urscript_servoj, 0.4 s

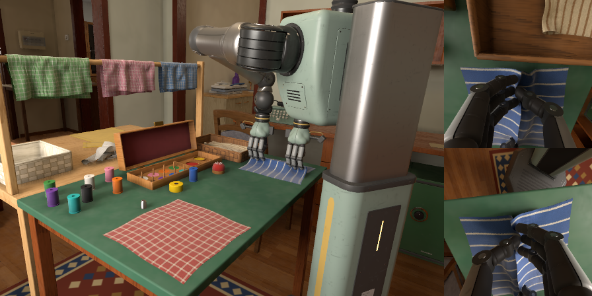R joints 92 14 -115 139 -71 -16 91, 255 -68 34, -2 2 -100, -51 86 2, 0, tips 0 -5 142, 23 5 144, 0 12 146, -23 5 144. L joints 98 10 -116 112 -65 -1 -49, 395 16 32, -1 1 -100, 51 -86 -2, 0, tips 0 5 142, 23 -9 145, 0 -12 146, -23 -4 145. Torso joints 714. Base. Camera -609 633 389, 88 -39 -27, -40 -92 4
servoj([1.6129, 0.2361, -2.0025, 2.4298, -1.2312, -0.2819, 1.5949]) # right
rq_move(255) # right
set_thumb([0.000, -0.005, 0.142]) # right
set_index([0.023, 0.005, 0.144]) # right
set_middle([0.000, 0.012, 0.146]) # right
set_ring([-0.023, 0.005, 0.144]) # right
servoj([1.7100, 0.1660, -2.0260, 1.9597, -1.1303, -0.0183, -0.8519]) # left
rq_move(255) # left
set_thumb([0.000, 0.005, 0.142]) # left
set_index([0.023, -0.009, 0.145]) # left
set_middle([0.000, -0.012, 0.146]) # left
set_ring([-0.023, -0.004, 0.145]) # left
set_torso([0.714])
set_base([0.000, 0.000, 0.0000])

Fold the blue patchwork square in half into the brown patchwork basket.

servoj([1.6553, 0.2155, -1.9759, 2.4464, -1.2504, -0.2338, 1.6215]) # right
set_thumb([0.000, 0.001, 0.140]) # right
set_middle([0.000, 0.004, 0.144]) # right
set_ring([-0.023, 0.004, 0.144]) # right
servoj([1.7340, 0.1897, -2.0021, 1.9856, -1.1403, -0.0066, -0.8240]) # left
set_thumb([0.000, 0.000, 0.140]) # left
set_index([0.023, -0.008, 0.145]) # left
set_middle([0.000, -0.005, 0.144]) # left
set_base([0.000, 0.000, 0.0002])
